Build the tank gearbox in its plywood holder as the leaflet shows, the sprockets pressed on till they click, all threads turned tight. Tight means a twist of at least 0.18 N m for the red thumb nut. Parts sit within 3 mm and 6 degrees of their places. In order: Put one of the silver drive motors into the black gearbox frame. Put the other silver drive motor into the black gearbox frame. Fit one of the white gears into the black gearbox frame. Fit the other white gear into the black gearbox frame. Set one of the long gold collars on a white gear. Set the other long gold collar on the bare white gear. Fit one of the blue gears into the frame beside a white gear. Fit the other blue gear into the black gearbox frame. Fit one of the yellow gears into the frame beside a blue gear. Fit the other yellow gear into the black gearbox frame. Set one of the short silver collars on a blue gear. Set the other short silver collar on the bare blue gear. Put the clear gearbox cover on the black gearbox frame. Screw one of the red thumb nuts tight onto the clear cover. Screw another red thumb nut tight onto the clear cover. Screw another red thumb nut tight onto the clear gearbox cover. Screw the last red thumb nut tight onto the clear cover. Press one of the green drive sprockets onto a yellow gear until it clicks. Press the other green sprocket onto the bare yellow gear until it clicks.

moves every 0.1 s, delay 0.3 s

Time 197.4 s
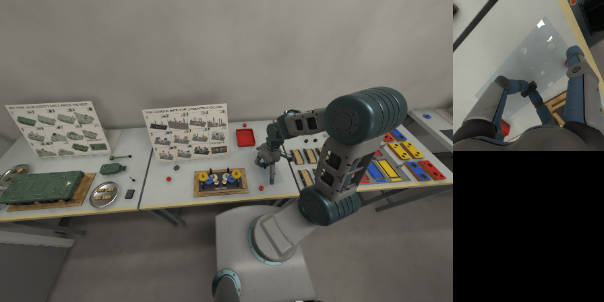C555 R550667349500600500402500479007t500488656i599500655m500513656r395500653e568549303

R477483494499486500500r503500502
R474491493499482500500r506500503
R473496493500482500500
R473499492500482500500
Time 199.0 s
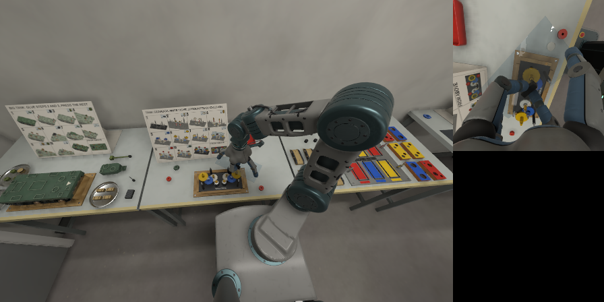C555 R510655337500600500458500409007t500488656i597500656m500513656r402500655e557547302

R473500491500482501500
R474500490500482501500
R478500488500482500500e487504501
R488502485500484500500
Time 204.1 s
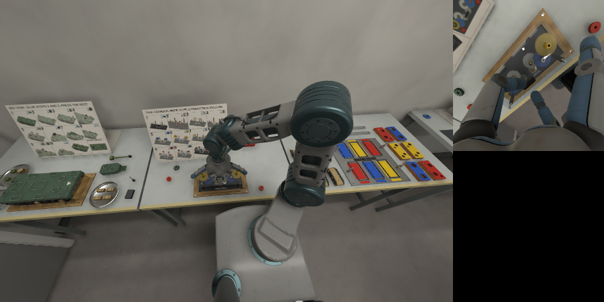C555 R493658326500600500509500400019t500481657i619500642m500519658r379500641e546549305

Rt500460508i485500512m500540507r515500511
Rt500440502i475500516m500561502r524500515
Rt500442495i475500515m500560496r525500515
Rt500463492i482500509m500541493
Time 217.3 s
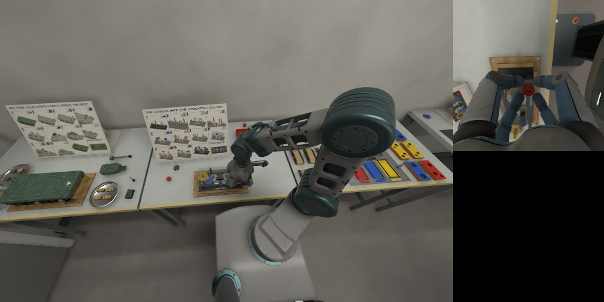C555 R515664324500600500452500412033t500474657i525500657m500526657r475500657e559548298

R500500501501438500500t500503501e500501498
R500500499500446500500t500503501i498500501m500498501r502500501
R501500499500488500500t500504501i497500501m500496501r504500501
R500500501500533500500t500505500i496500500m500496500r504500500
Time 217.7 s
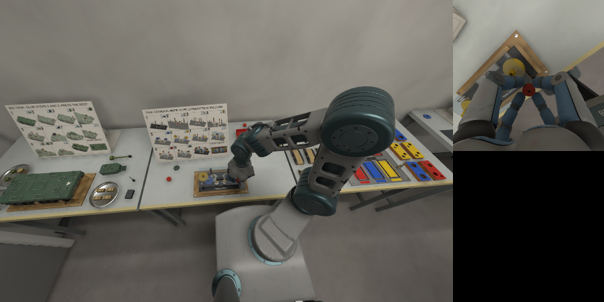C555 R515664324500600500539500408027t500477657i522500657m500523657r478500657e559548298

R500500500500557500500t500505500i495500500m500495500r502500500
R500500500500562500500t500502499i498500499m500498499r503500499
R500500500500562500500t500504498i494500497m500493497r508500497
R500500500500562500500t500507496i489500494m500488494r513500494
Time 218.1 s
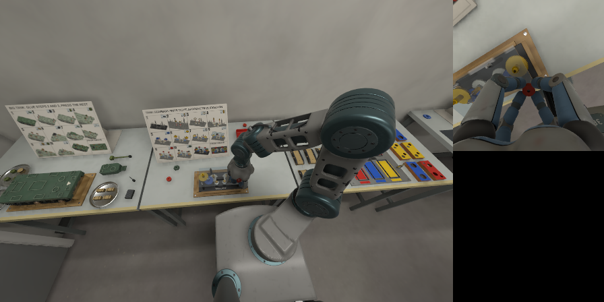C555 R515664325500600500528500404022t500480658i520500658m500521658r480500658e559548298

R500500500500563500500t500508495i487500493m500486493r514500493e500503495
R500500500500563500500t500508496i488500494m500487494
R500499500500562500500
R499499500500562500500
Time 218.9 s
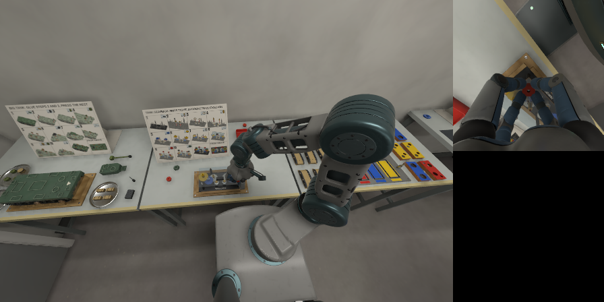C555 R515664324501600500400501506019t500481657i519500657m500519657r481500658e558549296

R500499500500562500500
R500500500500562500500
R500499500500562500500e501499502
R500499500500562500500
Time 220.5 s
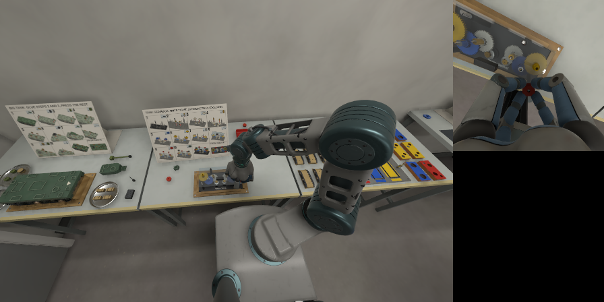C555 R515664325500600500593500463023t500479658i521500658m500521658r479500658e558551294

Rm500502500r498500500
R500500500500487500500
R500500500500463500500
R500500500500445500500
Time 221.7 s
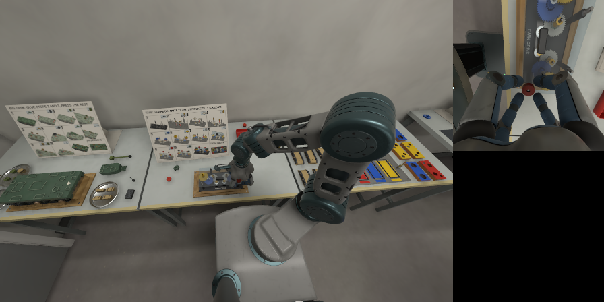C555 R515664325500600500539500592033t500474657i526500657m500526657r474500657e559548297

R500500500500438499500
R500500500500438499500
R500500500500439500500
R500500500500439500500
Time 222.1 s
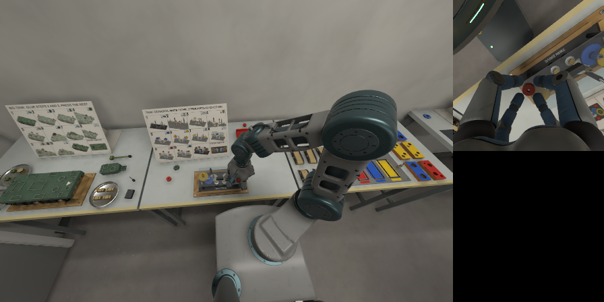C555 R515664324500600500453500588033t500474657i526500657m500526657r474500657e559548297

R500500500500438500500e499501498
R500500500500438499500
R501500499500439500500
R499500501500439500500e500501499
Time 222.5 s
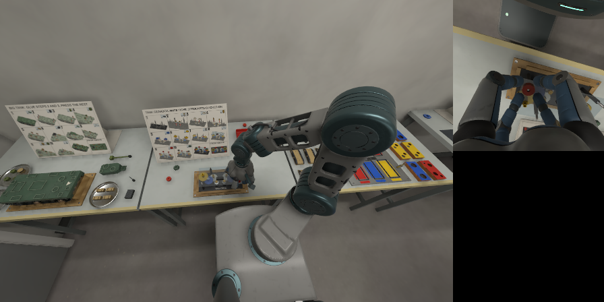C555 R515664324500600500402500519033t500474657i526500657m500526657r474500657e559548298

R499500501500438500500
R501499499501438500500
R500500500501438500500
R500500500500439500500t500502499i498500499m500498499r503500499e500501499
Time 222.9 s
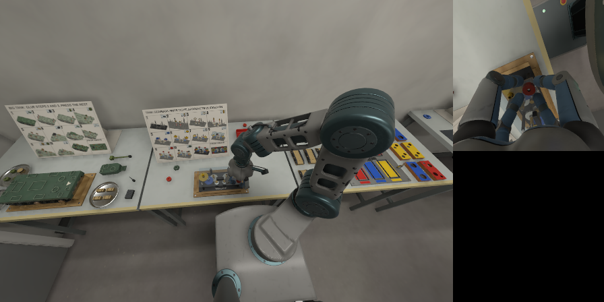C555 R515664325500600500423500436033t500474657i526500657m500526657r474500658e558548298

R500500500500439500500t500505498i493500497m500493497r508500497
R500500500500438500500t500505500i496500500m500496500r505500500
R499500500500438500500t500503501
R500500500500465500500t500502501i499500502m500499502r497500501
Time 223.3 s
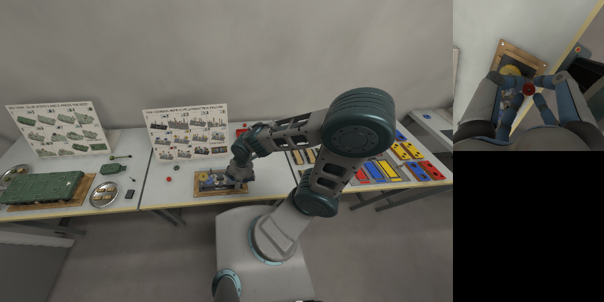C555 R515664325500600500490500401031t500475657i525500657m500525657r475500657e559548298

R501500499501513500500t500504501i497500501m500503501
R500500500501548500500t500505500i496500500
R500500500500561500500t500499500i495500500
R500500500499563500500t500502498i496500498m500494498r504500499e500503496
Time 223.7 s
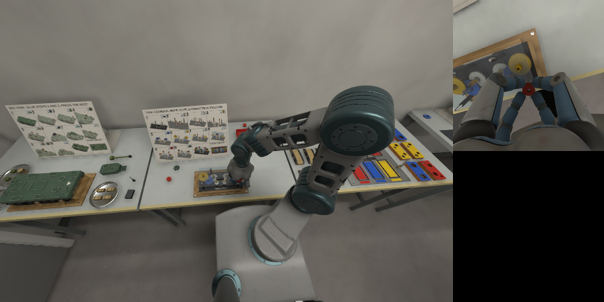C555 R515664324500600500542500409024t500479658i521500658m500522657r477500657e558547299

R500500499500562500500t500505497i491500495m500489496r509500497
R500500499500562500500t500509496i488500493m500485494r513500495
R499500500500562500500m500487495
R499499500500562500500
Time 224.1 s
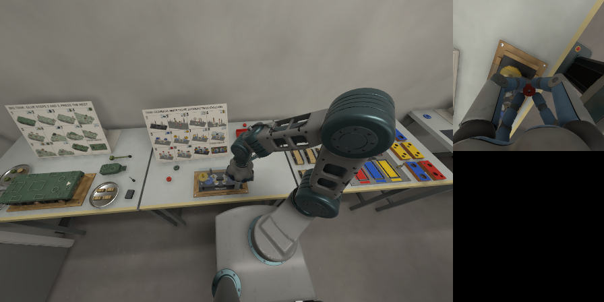C555 R515664325500600500457500410022t500481657i520500657m500522657r478500657e558548298

R499499500500562501500t500507497i489500495r509500496
R499499501500563501500e501503494
R499500501500563500500
R499499500500562500500
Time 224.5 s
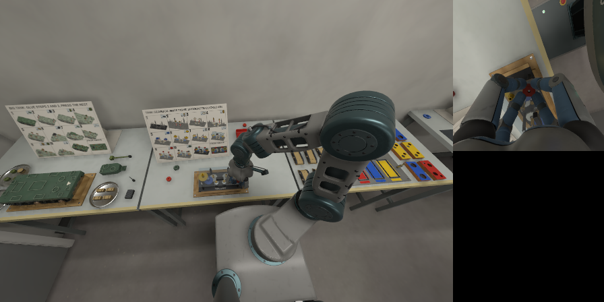C555 R515664324501600500406501467021t500482657i519500657m500522657r479500656e558548297

R499500501500562500500
R499499501500562501500
R499499501500562500500
R500500501500562500500e501500501
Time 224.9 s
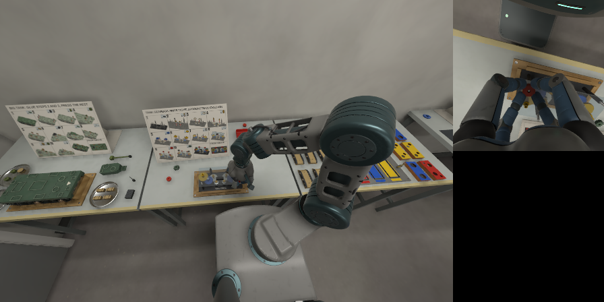C555 R515664324500600500415500553021t500482657i519500657m500522657r479500656e559549295

R500500501500563500500
R501500501500563500500
R501500501501563500500e500499501
R501500501501562500500
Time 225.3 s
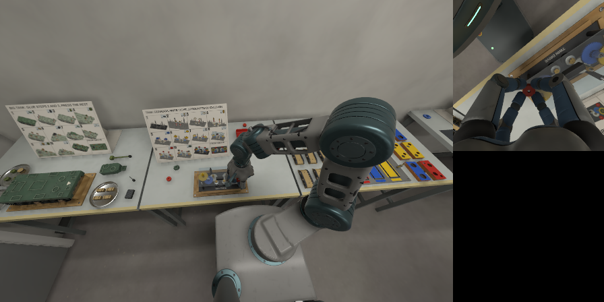C555 R515664324500600500500500600021t500482657i519500657m500522657r479500656e559550295

R501500501500562500500
R501499500500563500500i490500495m501487494
R501500500500563500500
R501499500500562500500t500504498i495500498m501493497r505500498
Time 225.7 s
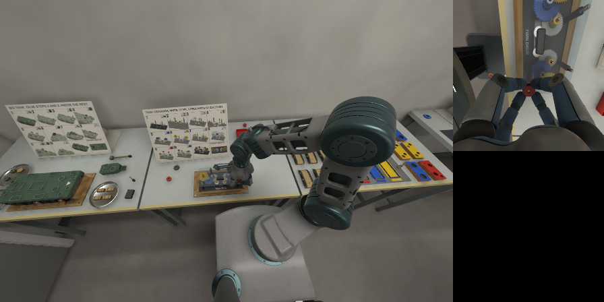C555 R515664324500600500578500562021t500482657i519500657m500522657r479500656e559550295

R501499500500562500500t500500499i500500501m500501500r501500500
R501499500500535500500t500498500i502500500m500502500r498500500
R501499500501488500500t500496500i504500500m500504500r496500500
R501500500500452500500t500496500
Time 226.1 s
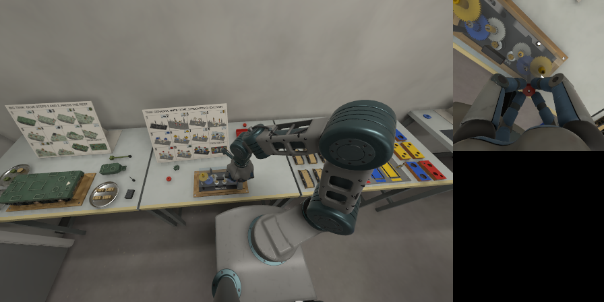C555 R515664324500600500597500478022t500481657i520500658m500522657r479500657e558551293

R500500500500439500500m500502500r497500500
R500500500500438500500t500497500i502500500r499500500
R500500500500438500500i502500500
R500500500500438500500
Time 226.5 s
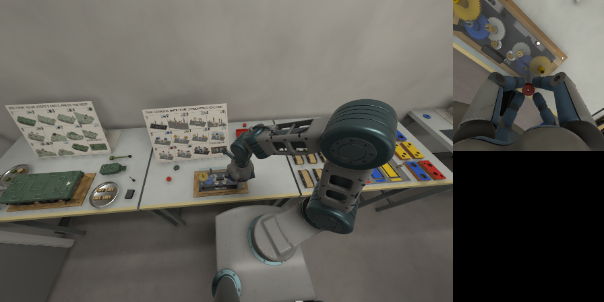C555 R515664324500600500597500523030t500477657i523500658m500526658r475500657e559550294

R500500500500437500500
R500500500500438500500i501500500r500500501
R499500500500438500500
R500500500500438499500
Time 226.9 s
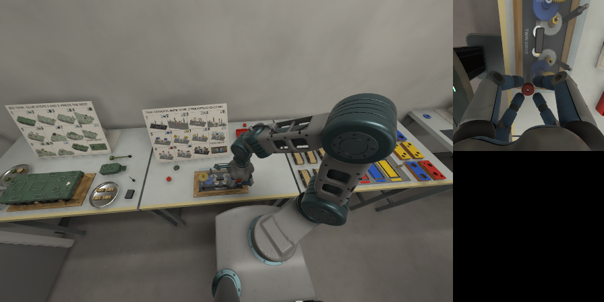C555 R515664324500600500553500585032t500475657i525500658m500526658r475500657e559549296

R500500500500438499500
R500500500500438500500
R500500500500438500500
R500500500500438500500e500501498
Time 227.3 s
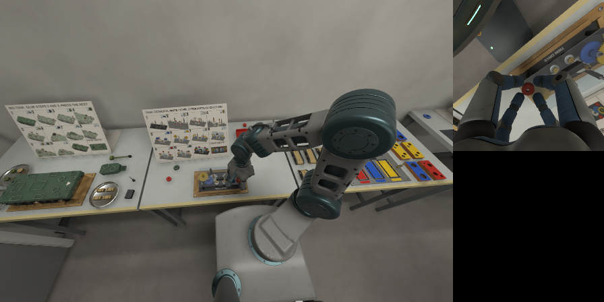C555 R515664325500600500456500590032t500475657i526500658m500526658r475500658e559548298

R500500500500438499500
R501500499500438499500
R500500500500438500500
R499500501500438500500e501501497
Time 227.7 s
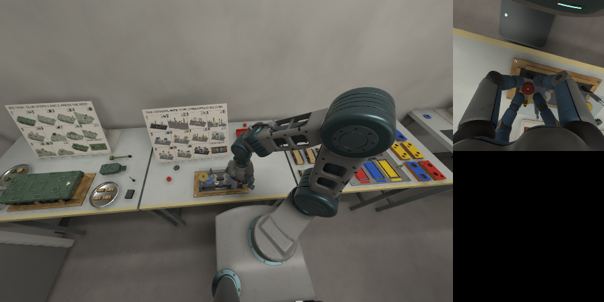C555 R515664325500600500402500522032t500475657i526500658m500526658r475500658e558548298

R500500500500437500500
R501500499500438500500
R500500501500438500500
R500500500500438500500t500501500i496500499m500497499r504500499e500500498
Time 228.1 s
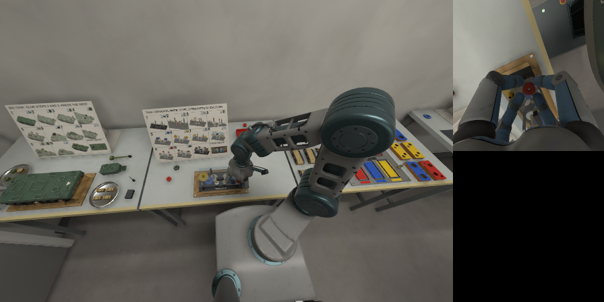C555 R515664325500600500422500437032t500475657i526500658m500526658r475500658e558548298

R500500499501438500500t500504499i492500497m500492497r509500497
R500500499501438500500t500504501i495500500m500495500r506500500
R499500501500438500500i497500501
R500500501500451500500t500503501i503500501m500503501r498500501e501501498
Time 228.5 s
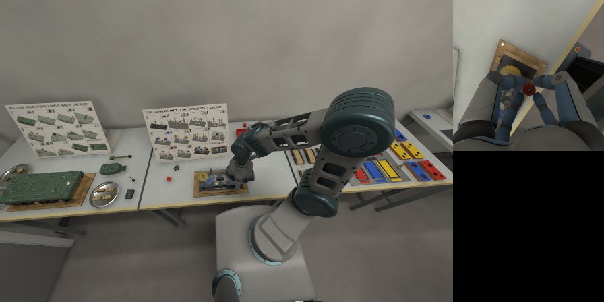C555 R515664325500600500501500400028t500476657i523500657m500523657r478500657e558548298

R501500500500475500500t500505500
R501500500500493500500t500506500m500502500
R500500500t500502499i495500499m500496499r506500498
Rt500505497i490500497m500491497r510500496
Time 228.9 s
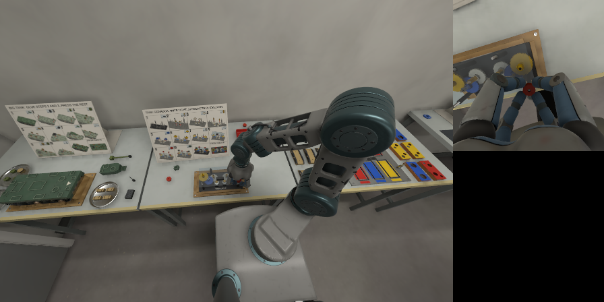C555 R515664325500600500562500422024t500480658i523500658m500523657r478500658e558548298

R501500499500504500500t500507495i486500494m500486494r514500494
R500500500500525500500t500507496i490500496m500489495r511500495
R500500500500547500500t500507496i489500495m500488495r512500495
R500499500500559500500
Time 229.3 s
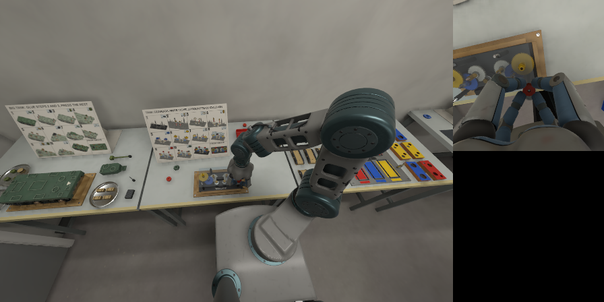C555 R515664325500600500561500421021t500482657i520500657m500522657r480500657e559548298

R500499500500561500500
R500500499500561500500e500503495
R499499499500562500500
R499499500500562500500
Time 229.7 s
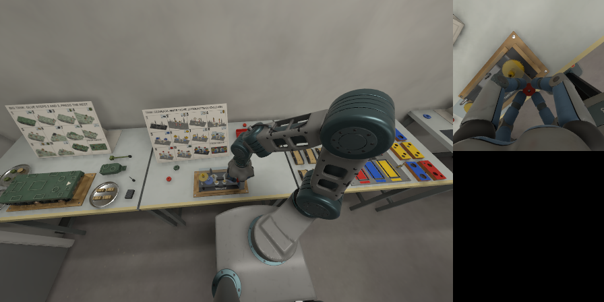C555 R515664325500600500490500401021t500482657i520500657m500522657r481500657e559548298

R499500500500561500500
R500500500500561500500
R499499500501562500500e501503494
R499499500500562500500
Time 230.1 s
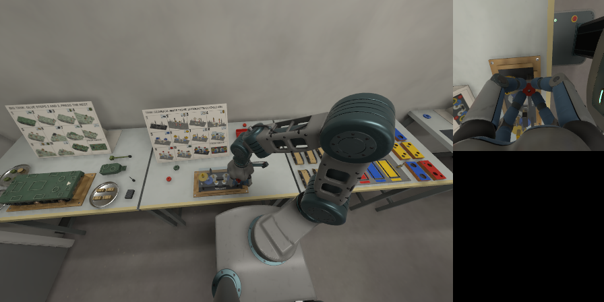C555 R515664324500600500423500436021t500482657i520500657m500521657r481500657e558549296

R499499500500561501500
R499500501500561501500
R499500501500562500500e500498502
R499499501500562500500t500506497i489499495r512499494
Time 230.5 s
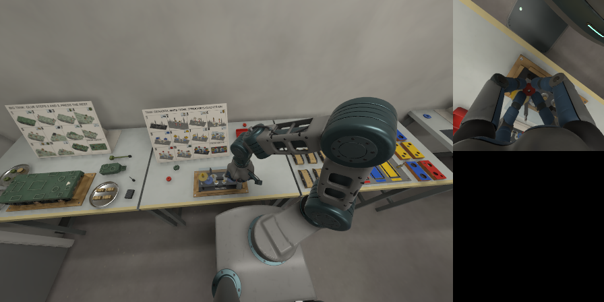C555 R515664324500600500405500530021t500481657i520500657m500521657r481500657e559550294

R499499501500561500500
R500499501501561500500i489499495r512499494e500499501
R500500501500562500500i489499495r512499494
R500500501500562501500t500506498i489498495r512498495
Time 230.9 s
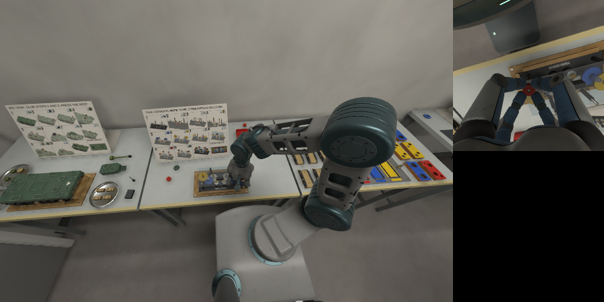C555 R515664324500600500463500593021t500481657i520500657m500521657r481500657e559550294

R500500500500562501500i489498495r512498495
R500500500500561500500i489498495r512498495e500499502
R501499501500561500500i489498495r512498494
R501499501500562500500i489498495r512498494
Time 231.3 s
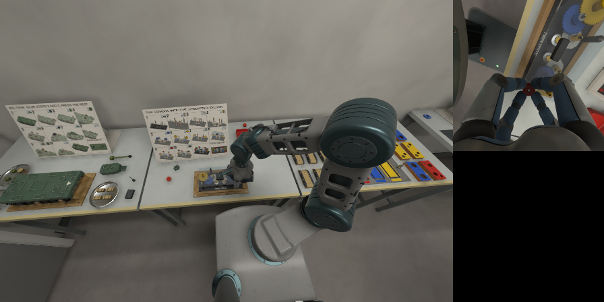C555 R515664324500600500549500587021t500481657i520500657m500521657r481500657e558550294

R501499500500562500500t500505498i492498496m500492496r509498495
R500500500500562500500t500502499i497499499m500497499r503499499
R500499500500553500500t500499500i501500500m500501500r499500500
R501499500500512500500t500497500i503500500m500503500r497500500
